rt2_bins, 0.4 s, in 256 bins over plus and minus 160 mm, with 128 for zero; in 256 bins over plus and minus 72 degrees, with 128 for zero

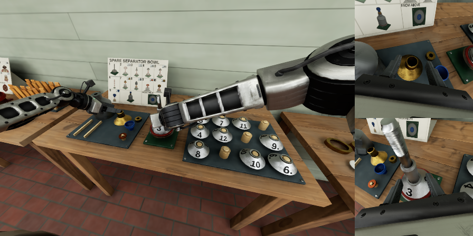R 496 179 112, 62 44 -65, 59 -81 1, 56. L 544 458 91, 67 -35 -65, -46 -89 1, 60. Camera 124 20 443, 75 18 -63, 23 -97 0

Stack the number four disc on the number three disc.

0 124 72 129 128 128 128 124 128 128 128 128 128 128 117
